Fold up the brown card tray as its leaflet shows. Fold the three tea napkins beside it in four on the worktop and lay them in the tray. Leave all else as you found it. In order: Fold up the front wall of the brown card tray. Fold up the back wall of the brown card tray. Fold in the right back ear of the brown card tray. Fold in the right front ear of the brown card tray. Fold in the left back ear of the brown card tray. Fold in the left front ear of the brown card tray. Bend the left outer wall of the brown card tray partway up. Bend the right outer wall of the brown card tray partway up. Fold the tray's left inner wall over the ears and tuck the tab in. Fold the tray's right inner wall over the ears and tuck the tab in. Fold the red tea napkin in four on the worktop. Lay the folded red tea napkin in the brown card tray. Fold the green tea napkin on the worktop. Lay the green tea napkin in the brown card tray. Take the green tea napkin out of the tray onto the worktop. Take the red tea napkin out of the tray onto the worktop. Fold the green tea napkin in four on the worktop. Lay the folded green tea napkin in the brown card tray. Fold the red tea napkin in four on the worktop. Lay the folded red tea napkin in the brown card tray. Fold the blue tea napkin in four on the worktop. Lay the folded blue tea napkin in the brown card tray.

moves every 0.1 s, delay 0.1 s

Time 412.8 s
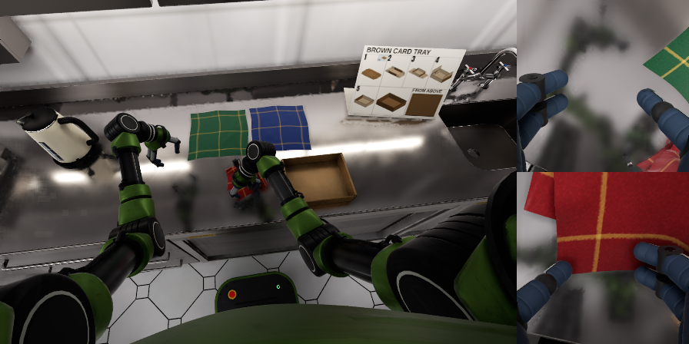C561 R490715347501600500584499554054t500464645i512535646m488535646e543653279 L414694375500600499573500569060t500539646i512462647m488462647e430645282

hold
hold
R501502499
Ri500500501
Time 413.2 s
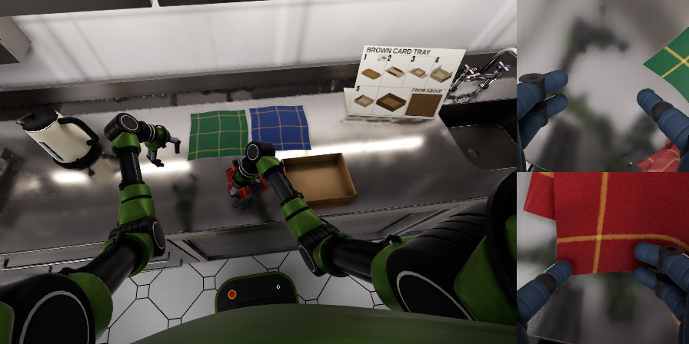C561 R489716348501600501584499554054t500464645i512535646m488535646e542653279 L414694376500600500573500569060t500539646i512462647m488462647e430645282

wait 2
Rt500505500i500496501m500495500
R502502500
R503502500t500505500i500495500m500495500
R504502501t500505500i500495500m500495500
R504501501t500505500m500495500
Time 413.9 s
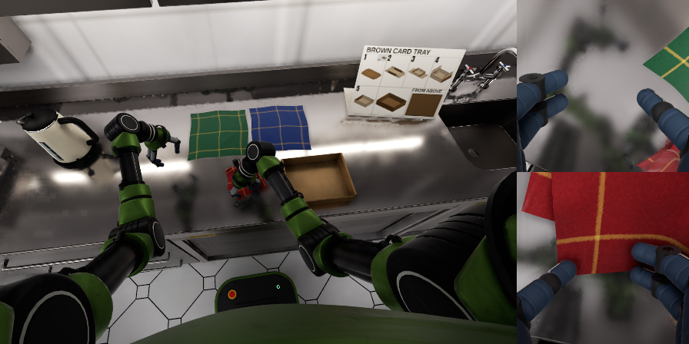C561 R490716348501600501584498554046t500469645i512532646m488531646e542653279 L414694376500600500573500569060t500539646i512462647m488462647e430645282

R504501501t500505500i500496501m500495500
R504502501t500505500i500496501m500495500
R504502501t500505500i500496501m500495500
R504502501t500505500i500496500m500495500
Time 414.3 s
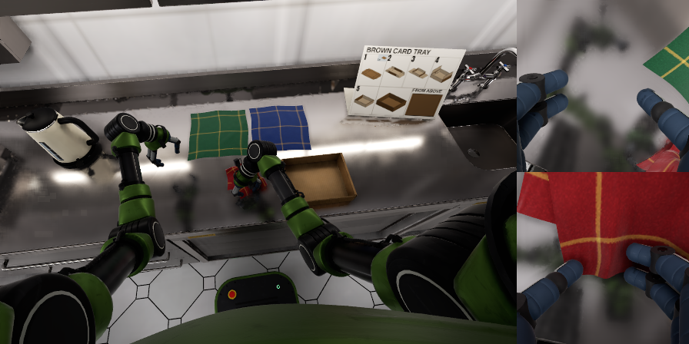C561 R491716349501600501584499554035t500474645i512528646m488525646e543653280 L414694375500600500573500569060t500539646i512462647m488462647e430645282

R504501501t500505500i500496500m500495500
R504501501t500505500i500496501m500495500
R505501501t500505500m500495500
Rt500505500i500497501m500495500
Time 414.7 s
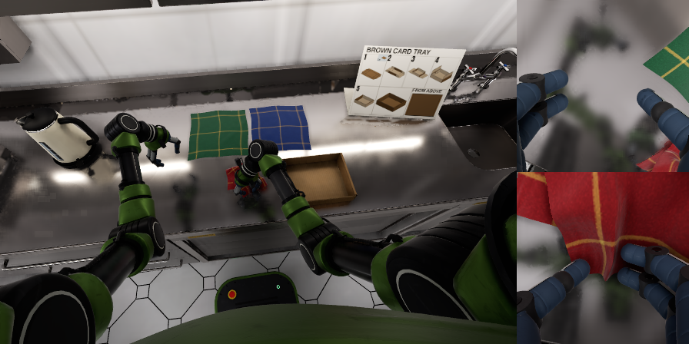C561 R492716349501600501584499554024t500481645i512523646m488519646e543653280 L414694376500600500573500569060t500539646i512462647m488462647e430645282

R505502500t500505500i500496501m500495500
R504502500t500505500i500496501m500495500
R505502501t500505500i500496501m500495500
Rt500505500i500496500m500495500
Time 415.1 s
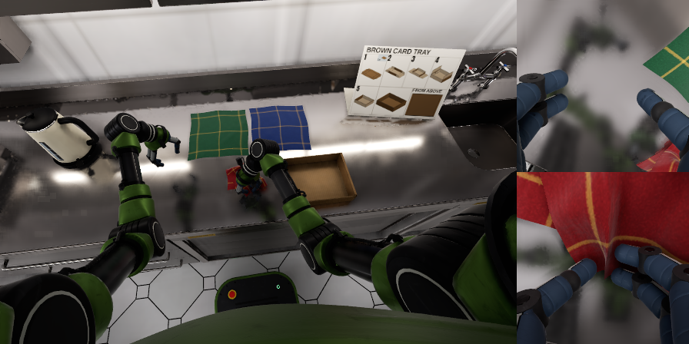C561 R493716350501600501584499554012t500487645i512518646m488514647e543653280 L414694375500600500573500569060t500539646i512462647m488462647e430645282

R504502501t500505500i500496501m500495500
R504501500t500505500i500496501m500495500
Rt500506500m500495500
R502502499500500500500t500506499i500496500m500494499
